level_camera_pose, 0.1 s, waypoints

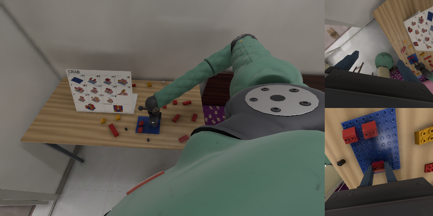R -48 793 439, 0 100 0, 7 0 100, 30. L -674 236 244, 0 100 0, 78 0 63, 110. Head -39 54. Camera 1551, 0 82 58, 100 -1 0
R488698360500600500507500600030 L332559311500600500578500563110 E500500

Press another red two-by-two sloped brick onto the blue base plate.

R488698360500600500508500600000 E505499
